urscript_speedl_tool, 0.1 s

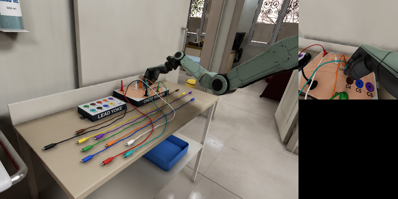R 21 364 1074, -37 82 -43, -77 -1 64, 0, tips 20 45 148, 22 69 150, 8 54 75, -14 51 67. Base. Camera 424, 4 40 92, 100 -9 0

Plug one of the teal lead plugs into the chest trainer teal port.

speedl(in_tool([-0.005, 0.002, -0.012, 0.00, 0.00, 0.00]), a=5)
rq_move(255)
set_thumb([0.000, 0.000, 0.000])
set_index([0.000, 0.000, 0.000])
set_middle([0.000, 0.000, 0.000])
set_ring([0.000, 0.000, 0.000])
set_base([0.000, 0.000, 0.00])
